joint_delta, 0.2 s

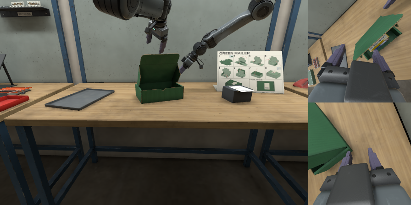R joints -5 42 -28 85 -21 -15 27, 436 -302 127, 54 31 -78, 57 -82 7, 50. L joints 11 22 -63 116 11 -69 -29, 392 -38 314, 55 -31 -78, -83 -15 -53, 87. Torso joints 761. Base. Camera -277 594 323, 69 -64 -34, -68 -73 -2

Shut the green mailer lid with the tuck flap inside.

R618474453391397531454503 L539468488480460450464507 B500500500
